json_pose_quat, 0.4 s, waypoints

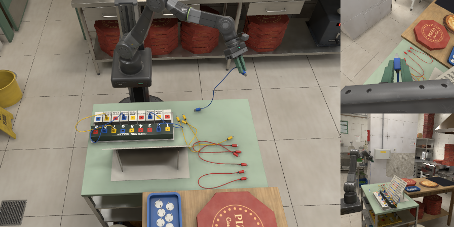R 472 595 453, 63 35 -69, 63 -75 19, 14. Base. Camera 1491 225 1536, -58 1 -81, 3 100 -1
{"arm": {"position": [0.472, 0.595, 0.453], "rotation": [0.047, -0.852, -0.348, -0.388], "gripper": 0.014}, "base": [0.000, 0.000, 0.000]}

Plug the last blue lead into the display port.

{"arm": {"position": [0.444, 0.466, 0.463], "rotation": [0.037, -0.882, -0.278, -0.378], "gripper": 0.000}}
